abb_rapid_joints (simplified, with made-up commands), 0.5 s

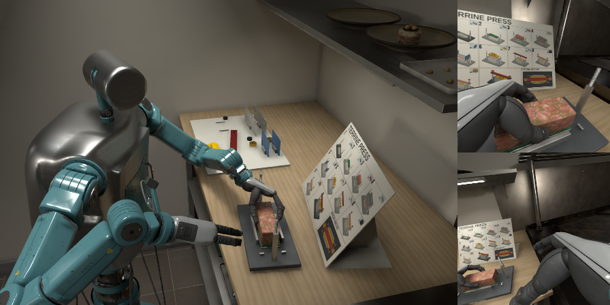R joints -4 71 43 132 92 -66 66, 421 -302 270, 20 74 -65, 97 -26 0, 96, tips 15 -12 123, 24 105 124, 6 106 125. L joints 44 25 -47 113 23 -65 88, 536 11 65, 14 -71 -69, -98 -21 2, 49, tips 15 -14 125, 24 -78 125, 6 -78 125. Torso joints 287. Base. Camera 546 -1028 893, -11 86 -50, 99 12 0
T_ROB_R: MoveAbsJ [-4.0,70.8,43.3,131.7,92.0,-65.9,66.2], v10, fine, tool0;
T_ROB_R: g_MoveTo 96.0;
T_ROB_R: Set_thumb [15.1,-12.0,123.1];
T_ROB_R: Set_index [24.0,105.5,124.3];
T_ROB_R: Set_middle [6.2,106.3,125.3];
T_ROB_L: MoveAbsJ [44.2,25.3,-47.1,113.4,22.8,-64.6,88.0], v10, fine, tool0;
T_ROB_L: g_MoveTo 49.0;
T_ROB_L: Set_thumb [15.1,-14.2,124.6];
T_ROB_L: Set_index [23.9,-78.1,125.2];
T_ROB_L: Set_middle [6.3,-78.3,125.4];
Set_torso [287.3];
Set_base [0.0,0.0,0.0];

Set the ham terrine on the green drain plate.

T_ROB_R: Set_thumb [15.0,-12.0,123.1];
T_ROB_R: Set_index [24.1,105.5,124.3];
T_ROB_R: Set_middle [6.1,106.3,125.3];
T_ROB_L: MoveAbsJ [44.7,25.4,-46.8,113.9,23.3,-65.4,88.0], v10, fine, tool0;
T_ROB_L: g_MoveTo 53.7;
T_ROB_L: Set_thumb [15.3,-12.6,124.8];
T_ROB_L: Set_index [24.0,-81.1,125.4];
T_ROB_L: Set_middle [6.3,-80.1,125.7];
